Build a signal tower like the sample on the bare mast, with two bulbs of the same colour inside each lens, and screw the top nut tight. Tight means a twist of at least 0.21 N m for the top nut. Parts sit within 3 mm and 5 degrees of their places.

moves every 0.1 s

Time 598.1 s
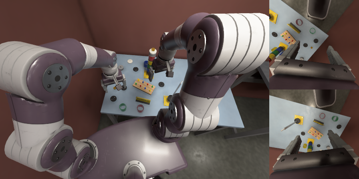C561 R535630342500600499404500471094e536531287 L473640332500600500405500470094e457539281

R500499499 L500499499
R499507503
R497520509
R495533515
R495541520500501500500 L499500500
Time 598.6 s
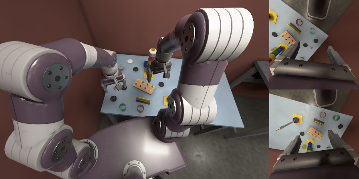C561 R534640347500600499404500471094e536533296 L473640332500600500405500470094e457539281

R495545523
R494546523501501500460
R494546522502501500460
R494546522502501500460
R494546521501501500476
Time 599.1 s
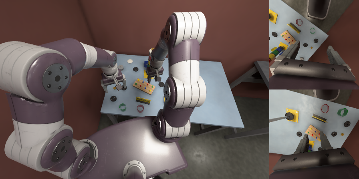C561 R532665359500600498404500473029e534547321 L473640332500600500405500470094e457539281

R494546522501501500500
R495547521
R495547521502501500500
R494547521502502500500
R494547520
